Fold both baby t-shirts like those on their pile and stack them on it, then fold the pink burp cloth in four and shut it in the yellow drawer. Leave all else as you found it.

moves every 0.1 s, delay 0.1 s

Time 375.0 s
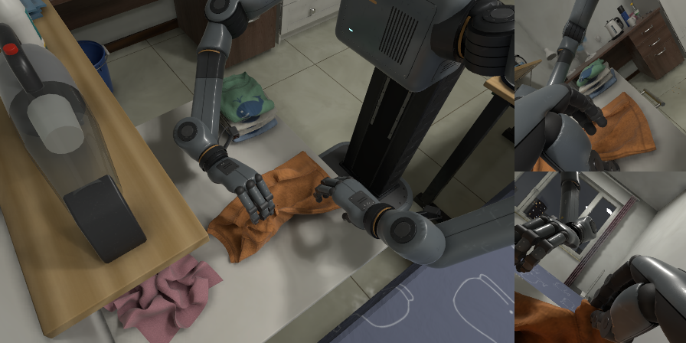C555 R505671338545573449548432445000t517543621i524557624m506556624r487553621e484633456 L546677345481594529551535421046t517485623i526422625m506422624r485422621e635588319

L498519508504509503500t500502500i500498500m500499500r500499500
L499517508503507502500t500501500i500499500m500499500r500499500
L498512508502505501500
L497506509
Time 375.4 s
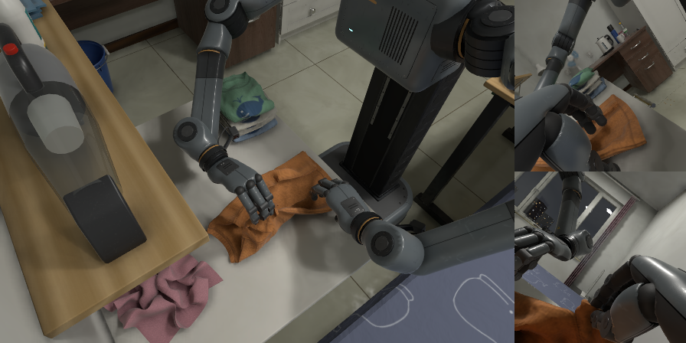C555 R505671337545573449548432445000t517543621i524557624m506556624r487553621e484633456 L545685348482591536540541418049t516486623i527420625m506420624r484420621e627594316

L496502511
L495501513
L494501513
L493501513
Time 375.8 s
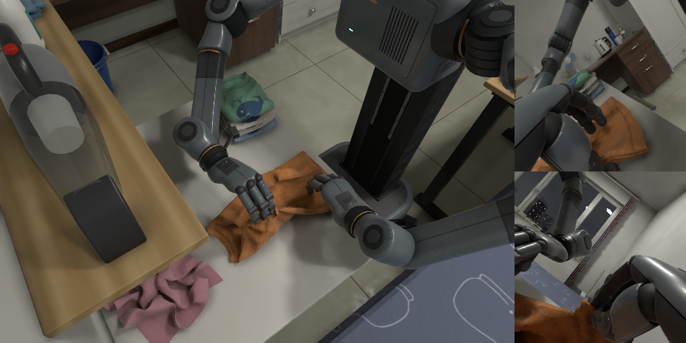C555 R505671338545573449548432445000t517543621i524557624m506556624r487553621e484633456 L543685353482591537539541417049t516486623i527420625m506420624r484420621e624595315

L493501512e491501499
L496501508t501501501
hold
hold
